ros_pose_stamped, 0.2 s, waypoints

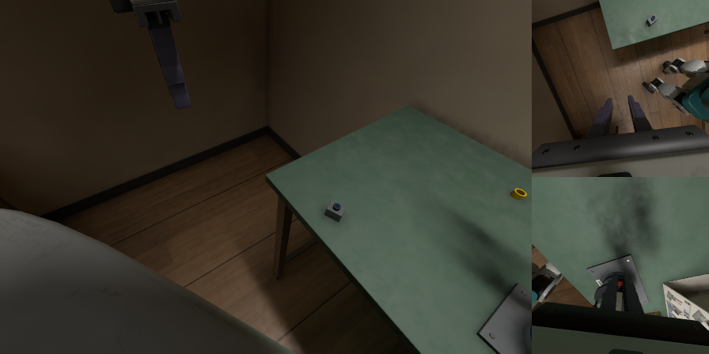R 474 -353 100, -32 -18 -93, 49 -87 0, 12. L 400 329 307, 0 0 -100, -61 -79 0, 36. Base. Camera 140 35 511, 59 29 -76, 44 -90 0
right_pose: {position: {x: 0.4740, y: -0.3527, z: 0.1001}, orientation: {x: 0.949, y: 0.251, z: -0.183, w: 0.047}}
right_gripper: {position: 0.0123}
left_pose: {position: {x: 0.4002, y: 0.3289, z: 0.3066}, orientation: {x: 0.947, y: -0.321, z: 0.000, w: 0.000}}
left_gripper: {position: 0.0356}
base: {forward: 0.0000, left: 0.0000, turn_left: 0.000}

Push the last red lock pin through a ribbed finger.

right_pose: {position: {x: 0.4589, y: -0.3613, z: 0.1000}, orientation: {x: 0.949, y: 0.251, z: -0.183, w: 0.047}}
right_gripper: {position: 0.0004}
left_pose: {position: {x: 0.3998, y: 0.3292, z: 0.3073}, orientation: {x: 0.946, y: -0.324, z: 0.001, w: 0.000}}
